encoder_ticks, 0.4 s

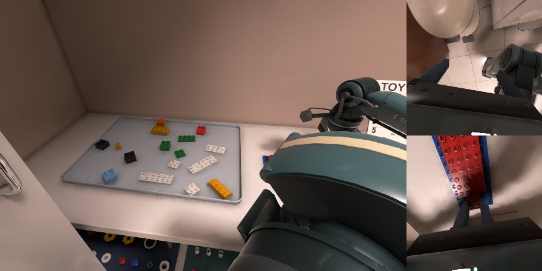R joints 96 141 -91 113 -94 95 -60, 76 -600 831, -1 -1 -100, 53 -85 0, 24. L joints -46 14 -2 125 1 -80 -161, 133 283 528, 0 13 -99, 13 -98 -13, 110. Torso joints 264. Base. Head -50 36. Camera 86 -67 1208, 52 -62 -58, -77 -64 0
3137,3651,1017,3335,981,3126,1365,24,1527,2211,2020,3470,2058,1139,219,110,264,0,0,2048,1480,2454

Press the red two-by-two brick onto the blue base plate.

3139,3650,997,3333,973,3109,1365,13,1528,2211,2020,3470,2058,1139,219,110,264,0,0,2048,1481,2455
